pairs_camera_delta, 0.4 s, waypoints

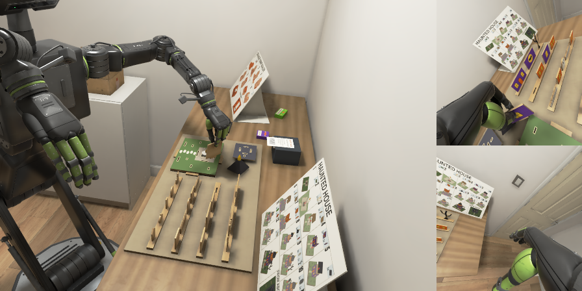R -277 34 638, -7 85 52, 83 34 -45, 96, tips 15 -12 123, 21 106 124, 4 106 125, -13 107 122, -28 104 102. L -12 -10 1273, -6 86 50, -72 -38 58, 0, tips 15 -38 124, 17 -53 126, 6 -44 69, -10 -40 61, -21 -40 55. Base. Camera 806, 7 -85 -52

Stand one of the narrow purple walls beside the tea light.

R: position x=+0 y=+0 z=+0 rotation rx=+0.0 ry=+0.0 rz=+0.0 | L: position x=-12 y=-49 z=+86 rotation rx=-2.1 ry=+22.0 rz=+12.5 thumb thumb_x=+1 thumb_y=-5 thumb_z=-1 index index_x=+1 index_y=+5 index_z=-2 middle middle_x=+0 middle_y=+0 middle_z=+0 ring ring_x=+0 ring_y=+0 ring_z=+0 little little_x=+0 little_y=+0 little_z=+0 | base forward=+0 left=+0 turn_left=+0.0
